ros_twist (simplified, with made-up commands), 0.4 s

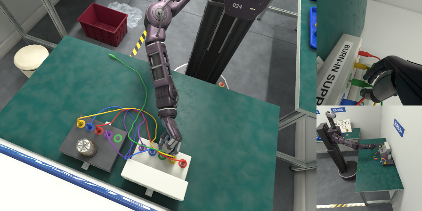R 734 -187 89, 85 -29 -44, 41 89 21, 17, tips 11 24 105, 20 54 106, 6 54 105, -8 35 48, -18 34 44. Base. Camera 876 -210 713, -44 -5 -90, -23 97 6

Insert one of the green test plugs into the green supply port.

twist: {linear: {x: 0.000, y: -0.001, z: 0.024}, angular: {x: 0.43, y: 0.42, z: -0.26}}
gripper: {position: 0.017}
thumb: {thumb_x: 0.000, thumb_y: 0.000, thumb_z: 0.000}
index: {index_x: 0.000, index_y: 0.000, index_z: 0.000}
middle: {middle_x: 0.000, middle_y: 0.000, middle_z: 0.000}
ring: {ring_x: 0.000, ring_y: -0.002, ring_z: 0.010}
little: {little_x: 0.000, little_y: -0.003, little_z: 0.005}
cmd_vel: {linear: {x: 0.000, y: 0.000}, angular: {z: 0.000}}
